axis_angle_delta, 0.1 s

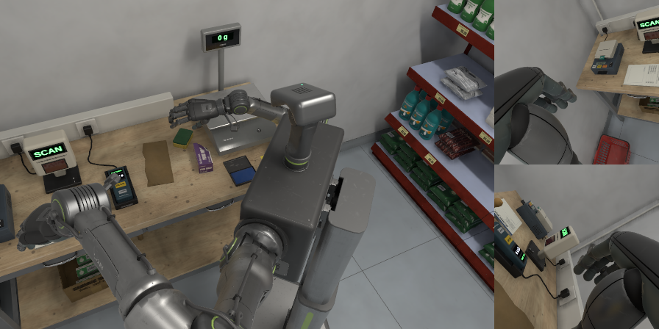R 559 -330 1111, 64 2 -77, 58 65 50, 86, tips 18 4 148, 25 108 149, 5 107 149, -15 109 145, -32 111 128. L 443 406 1455, 0 0 -100, -100 0 0, 114, tips 18 13 147, 25 -124 148, 5 -124 149, -15 -125 145, -33 -123 122. Camera -30 691 2230, 19 -63 -76, -94 -35 5

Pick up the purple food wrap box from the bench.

right position: -1.7 -0.5 -4.2; rotation: 0.10 0.99 -0.14 11.0; thumb: 0.0 0.0 0.0; index: 0.0 0.0 0.0; middle: 0.0 0.0 0.0; ring: 0.0 0.0 0.0; little: 0.0 0.0 0.0
left position: 0.0 0.0 0.0; rotation: -0.05 -1.00 -0.05 0.1
